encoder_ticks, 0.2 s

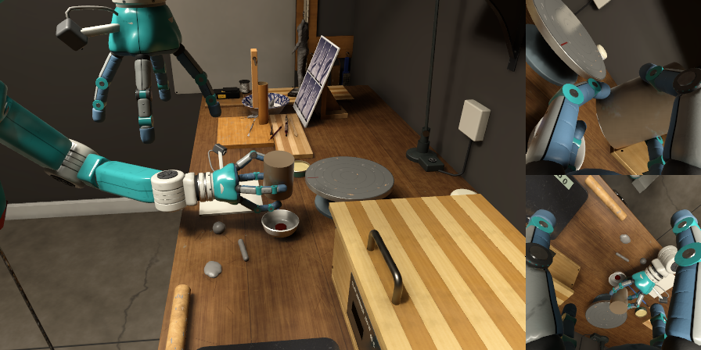R joints 121 15 -76 63 117 -97 -15, 412 79 1161, 0 0 -100, 0 100 0, 126, tips 0 -73 123, 72 0 123, 0 72 123, -72 0 123. L joints 15 36 -29 104 133 40 95, 582 307 919, 100 6 2, -3 21 98, 81, tips 0 41 123, 14 0 123, 0 -53 123, -58 0 127. Torso joints 440. Camera 512 -424 1339, 5 87 -49, 100 -7 -2
3422,2224,1186,2762,3379,942,1874,126,0,-73,123,72,0,123,0,72,123,-72,0,123,2215,2460,1715,3231,3560,2502,3130,81,0,41,123,14,0,123,0,-53,123,-58,0,127,440

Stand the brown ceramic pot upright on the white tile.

3422,2224,1186,2763,3379,943,1874,126,0,-73,123,72,0,123,0,72,123,-72,0,123,2225,2531,1673,3252,3558,2509,3049,80,0,40,122,2,0,118,0,-54,123,-38,0,128,440
